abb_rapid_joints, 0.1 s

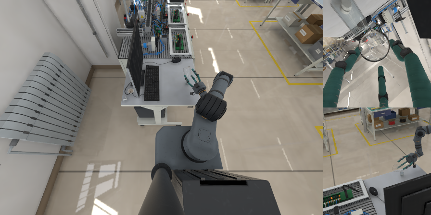R joints 18 17 101 90 84 117 122, 703 -93 126, 93 37 -1, -36 92 -16, 81. Torso joints 855. Camera 1 169 887, 43 0 -90, 0 -100 0
MoveAbsJ [17.8,17.2,100.9,89.9,83.8,117.2,122.4], vmax, fine, tool0;
g_MoveTo 81.2;
Set_torso [855.3];

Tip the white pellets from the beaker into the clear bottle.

MoveAbsJ [17.6,17.5,99.7,91.3,83.8,116.8,120.6], vmax, fine, tool0;
g_MoveTo 71.6;
